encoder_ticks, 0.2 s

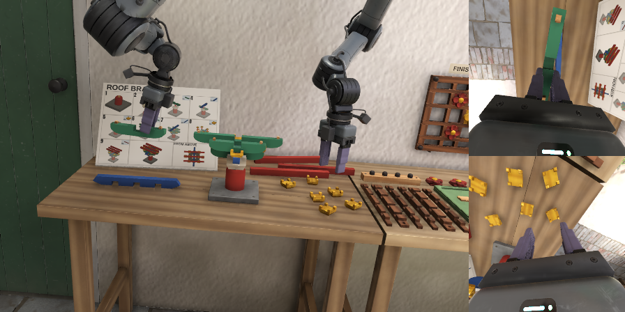R joints 44 27 -125 117 -53 -61 83, 72 -127 141, 0 0 -100, -100 0 0, 53. L joints 14 42 -36 103 -83 -64 -13, 384 298 206, 19 19 -96, 73 -68 1, 19. Torso joints 774. Base. Camera -671 707 508, 79 -53 -32, -54 -84 7
2548,2350,625,3383,1443,1350,2996,53,2209,2524,1633,3223,1107,1325,1897,19,774,0,0,2048

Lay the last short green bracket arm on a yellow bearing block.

2547,2350,627,3384,1439,1351,2998,53,2368,2566,1407,3244,1099,1403,2071,0,773,0,0,2048
